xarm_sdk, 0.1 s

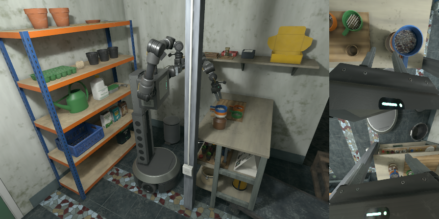R 285 -20 504, 0 0 -100, 0 100 0, 110. L 627 98 242, 37 -12 -92, -33 -94 -1, 46. Base. Camera 691 -1516 969, -30 83 -47, 95 32 -4
right.set_servo_cartesian([285.0, -19.9, 504.2, 179.9, 0.0, 180.0])
right.set_gripper_position(850)
left.set_servo_cartesian([627.0, 97.9, 241.9, -179.5, -22.7, -19.3])
left.set_gripper_position(353)
base.move(0.0, 0.0, 0.0)

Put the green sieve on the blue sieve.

right.set_servo_cartesian([285.1, -20.4, 504.1, 179.9, 0.0, 180.0])
left.set_servo_cartesian([655.2, 141.8, 221.8, -179.5, -21.7, -25.3])
base.move(0.1, 0.0, 0.0)
